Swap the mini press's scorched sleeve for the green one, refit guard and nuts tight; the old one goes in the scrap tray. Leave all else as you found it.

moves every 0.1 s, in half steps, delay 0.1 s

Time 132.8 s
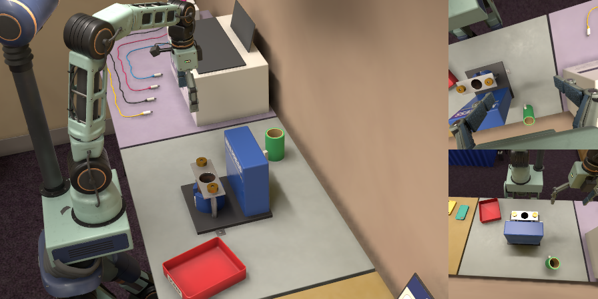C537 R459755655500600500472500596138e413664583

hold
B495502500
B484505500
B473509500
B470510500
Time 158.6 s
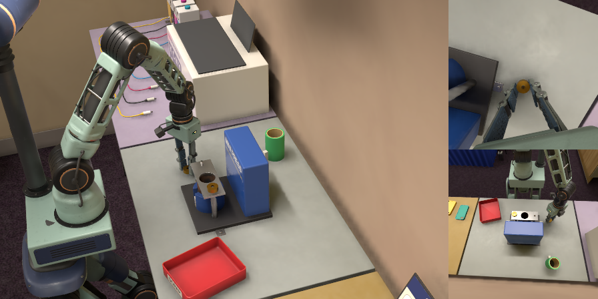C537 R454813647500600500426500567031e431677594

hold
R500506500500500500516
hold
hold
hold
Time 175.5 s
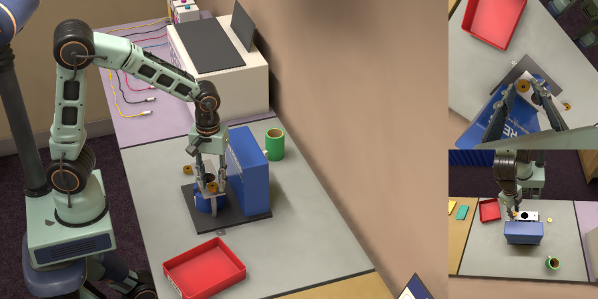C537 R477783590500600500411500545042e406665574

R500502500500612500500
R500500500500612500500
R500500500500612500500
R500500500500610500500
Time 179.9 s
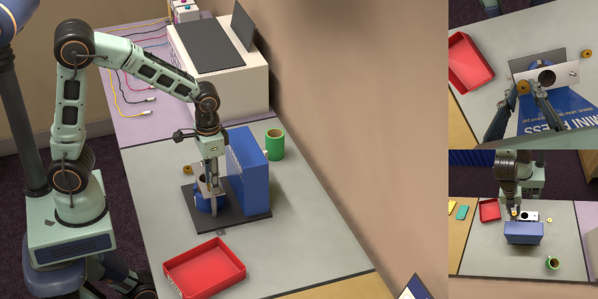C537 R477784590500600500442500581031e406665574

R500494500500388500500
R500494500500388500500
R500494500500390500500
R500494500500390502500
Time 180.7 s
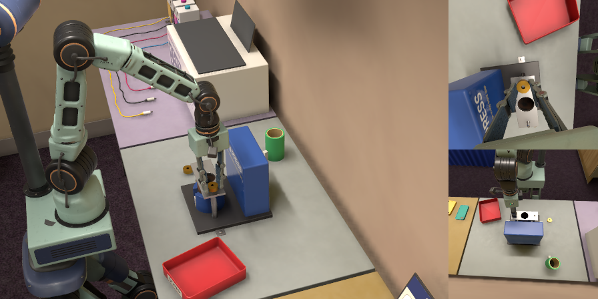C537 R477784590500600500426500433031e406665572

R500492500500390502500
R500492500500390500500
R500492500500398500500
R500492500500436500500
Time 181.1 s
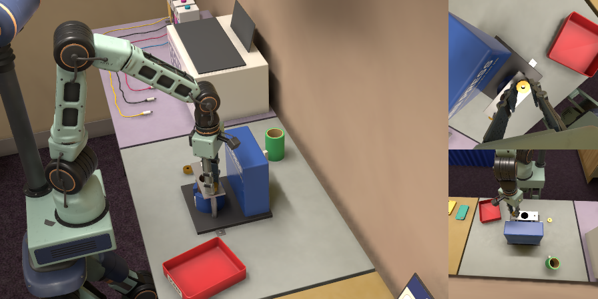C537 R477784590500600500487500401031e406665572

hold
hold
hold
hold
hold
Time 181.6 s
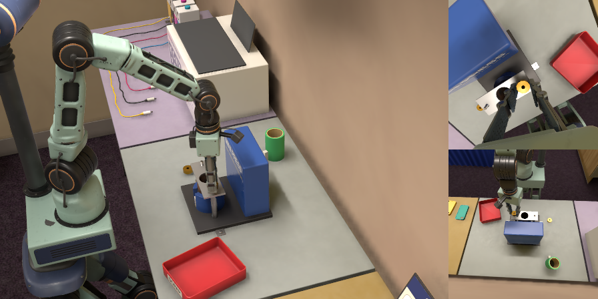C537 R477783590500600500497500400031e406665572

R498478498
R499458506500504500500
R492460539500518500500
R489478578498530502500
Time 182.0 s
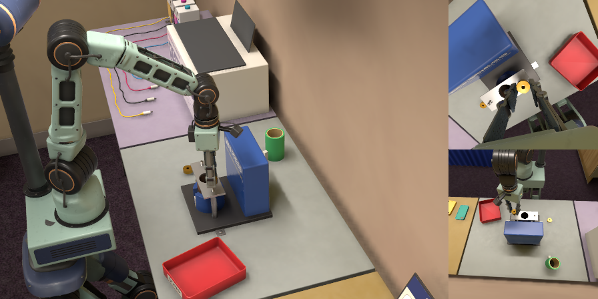C537 R476776596501600500488500401031e402664573

R487490598498536502500
R486498602500536500500
R484500603502536500500
R484500607502536500500
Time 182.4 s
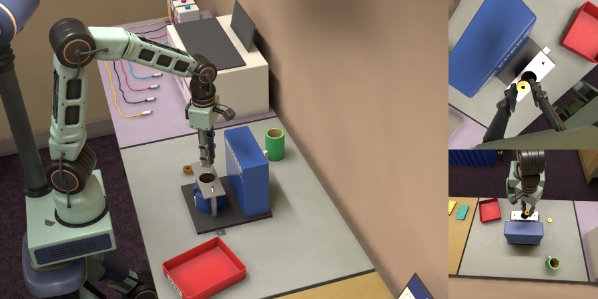C537 R472775618500600499462499408031e406665576

R484500605502536500500
R484500605502536500500
R486500604502536500500
R486504604500538498500
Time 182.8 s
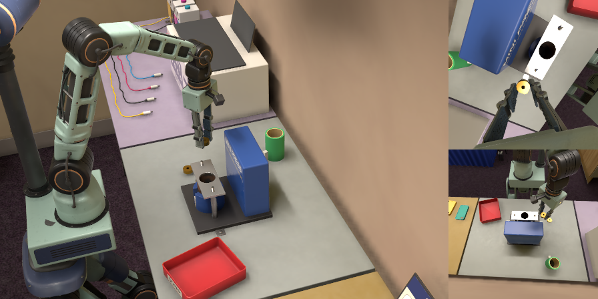C537 R469775639500600500441499419031e415668582

R485518598500540498500
R487536592502544500500
R490564570502546500500
R493586545502546500500
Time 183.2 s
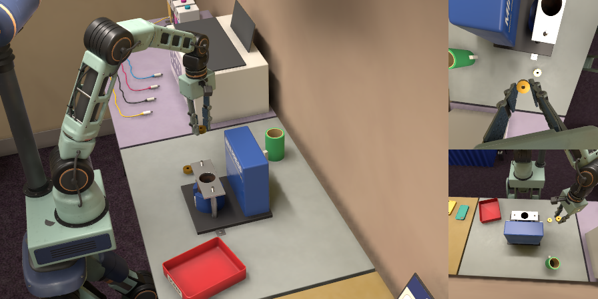C537 R466783658500600499418499442031e425673593

R497598523502542500500
R501602506502538498500
R500594498502530498500
R498578496502522500500
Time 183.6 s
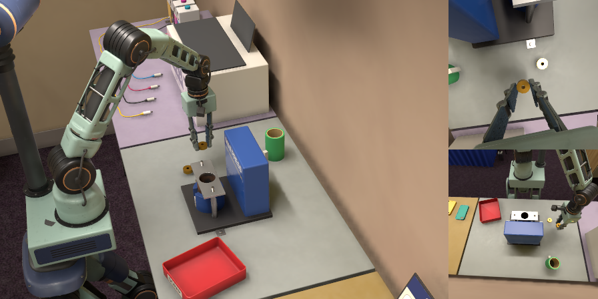C537 R466807661500600500405500469031e433680601

R500552498502512500500e524520513
R502534498
R500514500
hold
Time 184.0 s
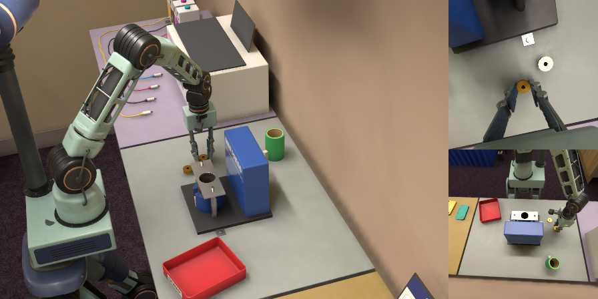C537 R466813661500600500404500472031e436683603

R500506500
hold
R500506500500500500515
hold
hold
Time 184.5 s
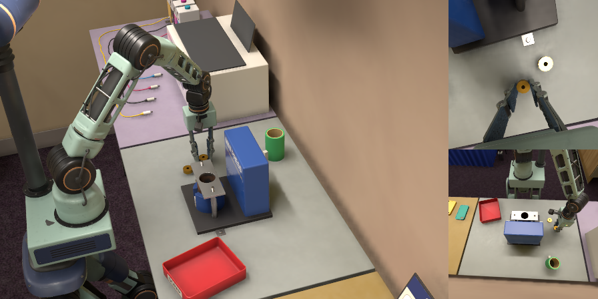C537 R466814661500600500404500473044e436684603

hold
R500494498500500500534
R500476500
R500454500
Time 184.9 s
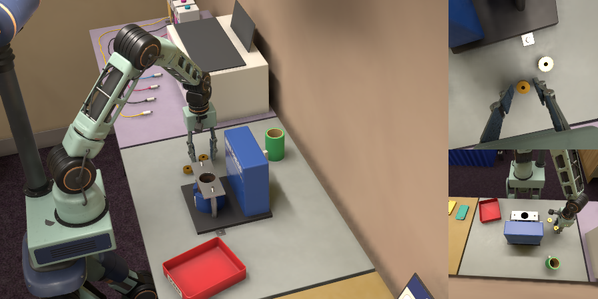C537 R466812661500600500404500472064e435683603

R500424500
R500404500
R500394498
R495398493
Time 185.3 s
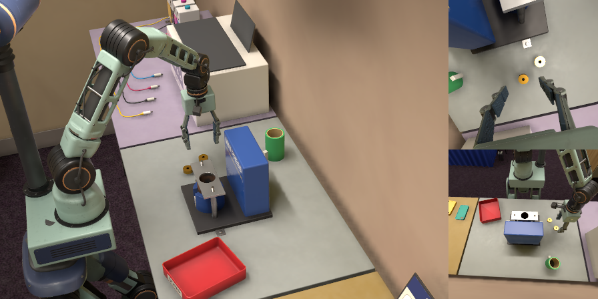C537 R466792660500600501404500472081e427676596

R481412474
R472432453
R483462425
R499488405
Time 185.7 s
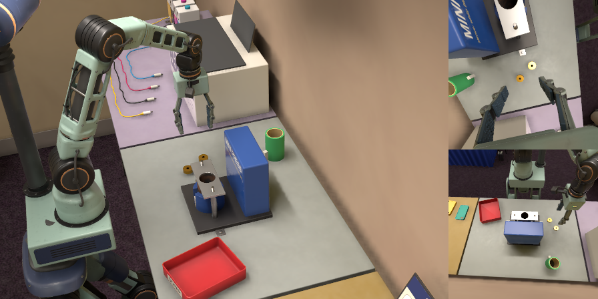C537 R462777648500600501404501472081e414668587

R514500396
R522500397
R528500396
R528502398
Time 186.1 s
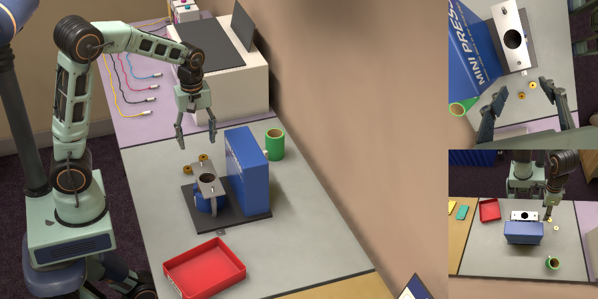C537 R466777628500600501404500472081e405665580

R526504398
R525504404
R520508429
R515512454
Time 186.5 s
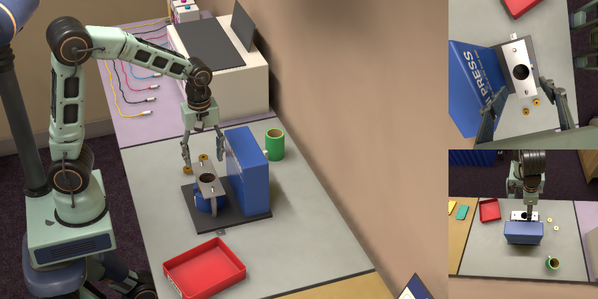C537 R472778607500600501404500472081e403664577

R508510479
hold
hold
hold
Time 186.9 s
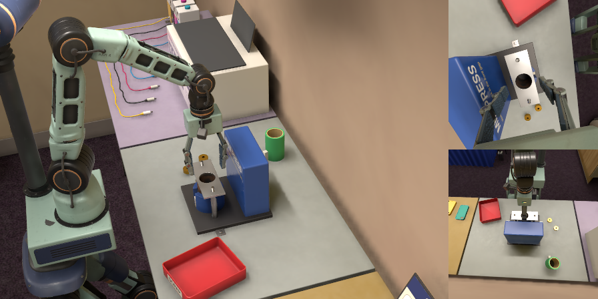C537 R473779605500600500404500472081e403664576

R498518500
R496536500500502500500
R498540500
R500530500
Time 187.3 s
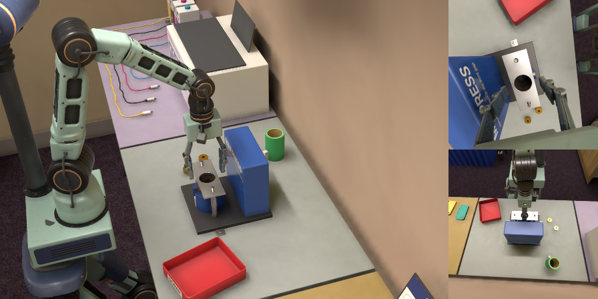C537 R472786605500600500404500473081e407665576

R500516500
hold
hold
R500500498500500500460
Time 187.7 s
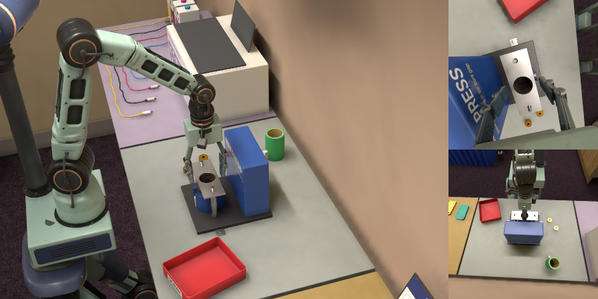C537 R472787605500600500404500473081e408665576

R500500500500500500460
R500500500500500500460
R500500500500500500460
R500500500500500500490
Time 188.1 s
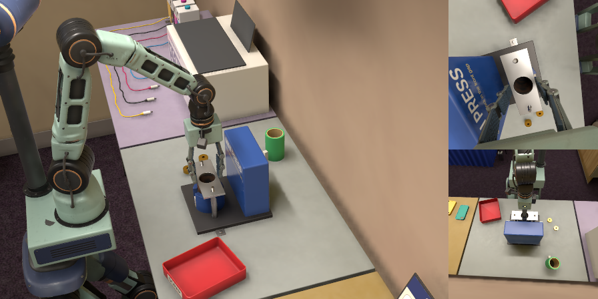C537 R472787605500600500404500473062e408665576

R500500500500500500490
R500498500500500500490
R500486500
R500470500
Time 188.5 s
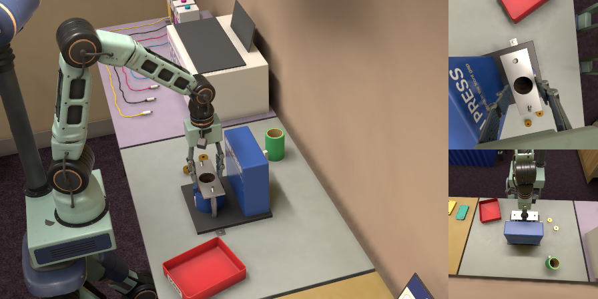C537 R472785605500600500404500473062e407665576

R500464500
R500466500
R500480500
hold
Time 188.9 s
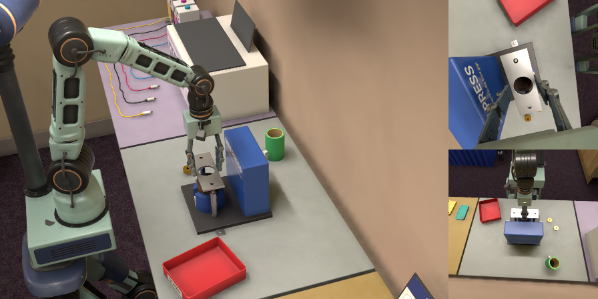C537 R472780605500600500404500473062e403664576

hold
hold
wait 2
Re497500510
hold
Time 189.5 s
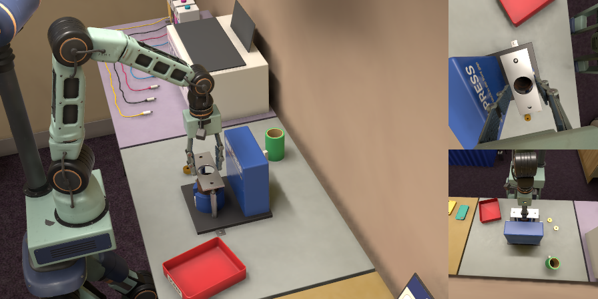C537 R472780605500600500404500473062e403664577

hold
Re497500508
hold
hold
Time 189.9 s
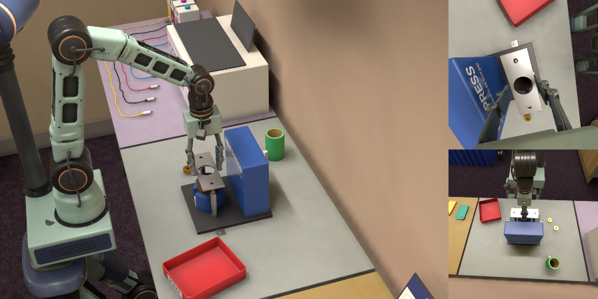C537 R472780605500600500404500473062e402664579

R485496510498500500500e487500508
R467494526
R443494545
R428496553
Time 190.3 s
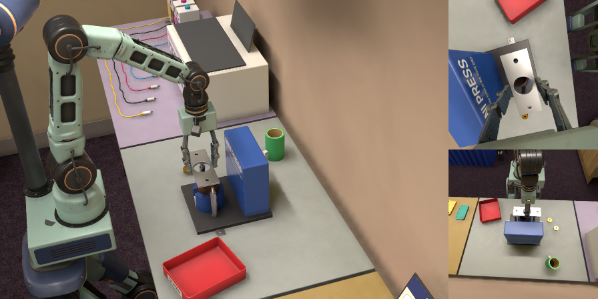C537 R463779612500600499404500473062e398663579

R420498560
R421500562
R421500562
R419500562
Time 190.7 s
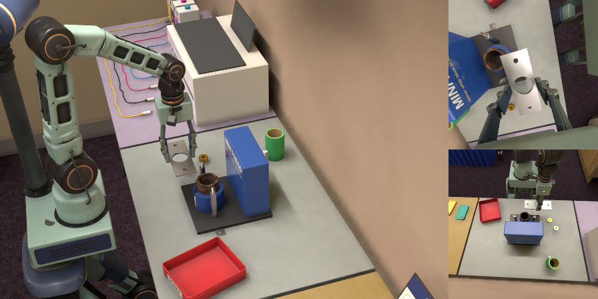C537 R446779625500600499404500473062e390663576

R420510560
R428528555
R446558540
R469582524
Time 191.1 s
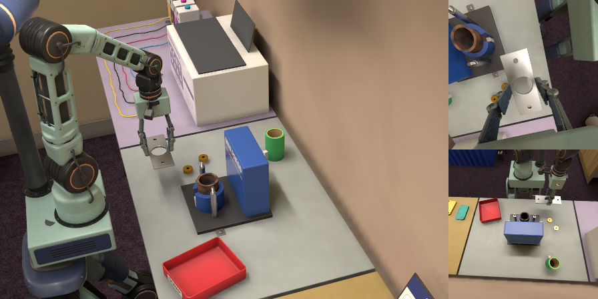C537 R432788635500600499404500473062e391663579

R487598512
R496598502502500500500
R500586500
R502572498
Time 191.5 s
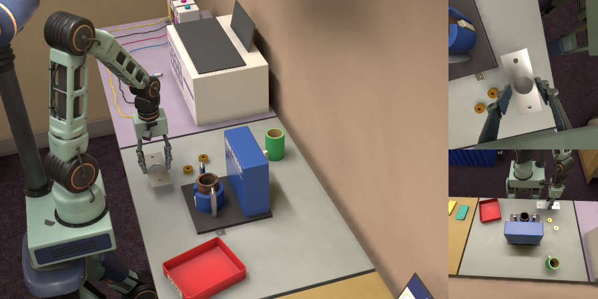C537 R431808636500600500404500473062e403666592

R502552498
R500532498
R498512500
hold
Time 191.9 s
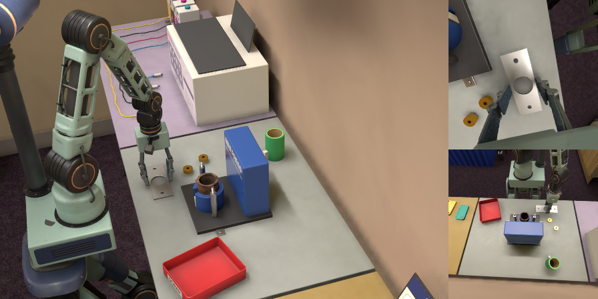C537 R431814636500600500404500473062e408669597

R500504500
hold
R500504500500500500519
hold
hold
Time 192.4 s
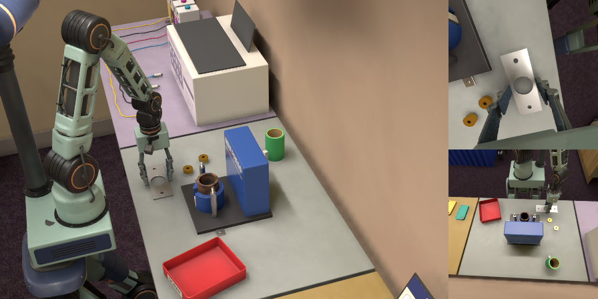C537 R431814636500600500404500473075e408669598

hold
hold
R502500500
Re491500509
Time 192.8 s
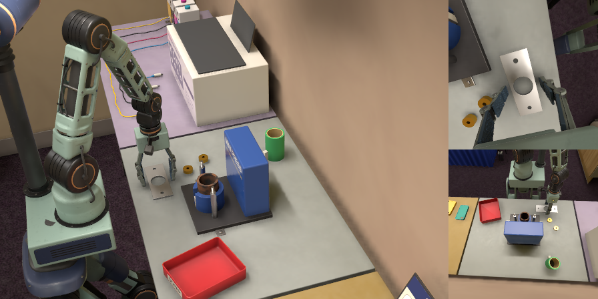C537 R431814636500600500404500473081e408669598

hold
R500486502
R500468500500502500500
R500444500500508500500
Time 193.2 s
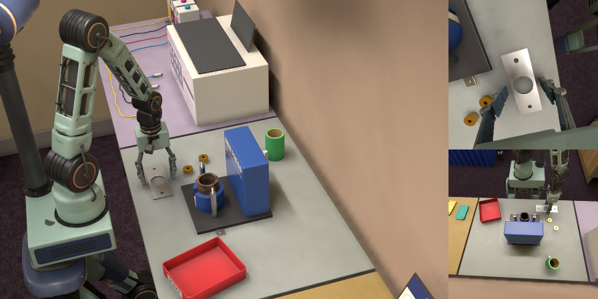C537 R431810636500600500403500474081e405667596

R500424500500518500500
R502410498500524500500
R504406496498526500500
R515406490498530500500
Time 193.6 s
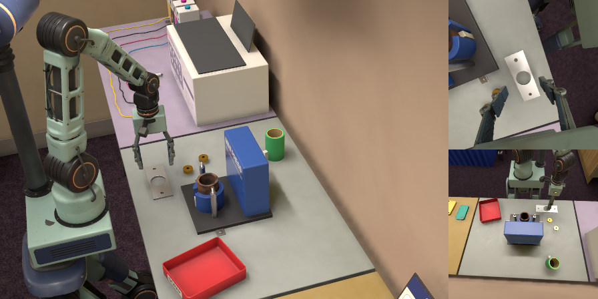C537 R431792636500600500401500489081e394663583

R532416478498532500500
R550436464500532500500
R565460450500532500500
R574480443498532500500
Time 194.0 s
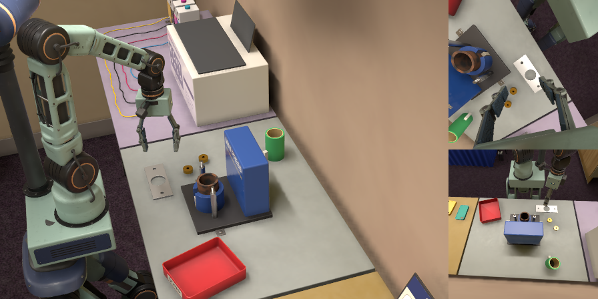C537 R443777627500600501401500517081e388663575

R578494443498528500500
R578500441498526500500
R578502441500524500500
R576502443500524498500
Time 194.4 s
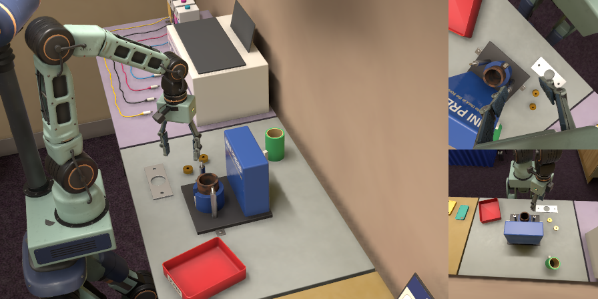C537 R458777616499600501406499533081e393663577

R574502445498524498500
R561504455498520498500
R542506467498516498500
R522504481
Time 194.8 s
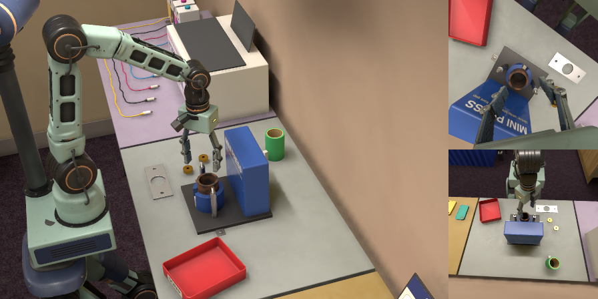C537 R472778605499600500412500548081e400664580

R509502493500504498500
hold
R498500502
hold
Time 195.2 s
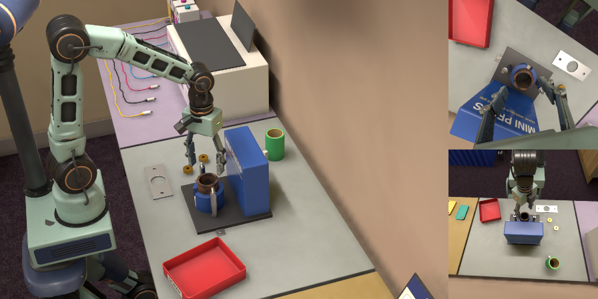C537 R472778605500600500413500549081e401664580

R500512502
R500532500
R498548500
R498554502
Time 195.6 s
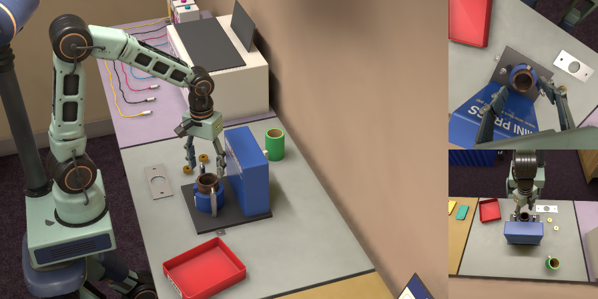C537 R472786605500600500413500549081e404665582

R500550502e525508523
R500540500
R498524500
R500510500
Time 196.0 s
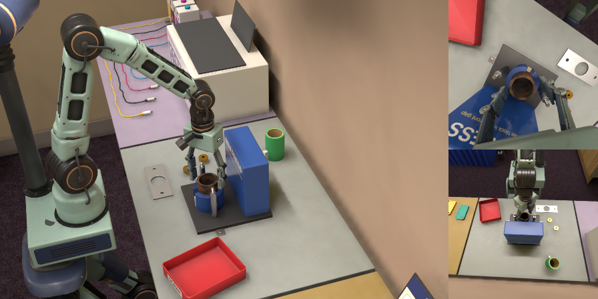C537 R472793605500600500413500549081e409666586

hold
R500500500500500500460
R500500500500500500460
R500500500500500500460
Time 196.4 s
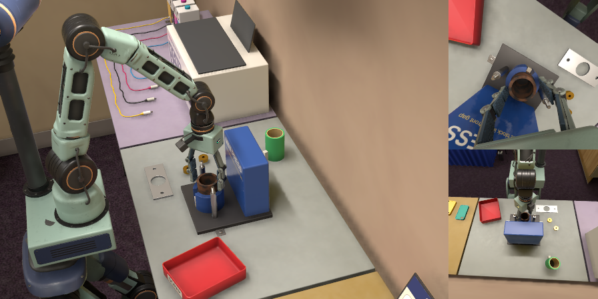C537 R472793605500600500413500549064e409666586

R500500500500500500460
R498500500500500500460
R498500500500500500490
R498500500500500500490
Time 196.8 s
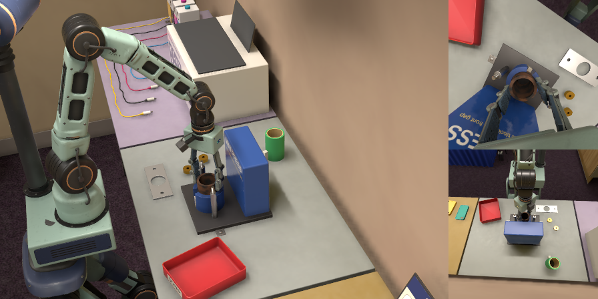C537 R472793605500600500413500549062e409666586

R498492500500500500490
R498480500
R498462500
R500446500
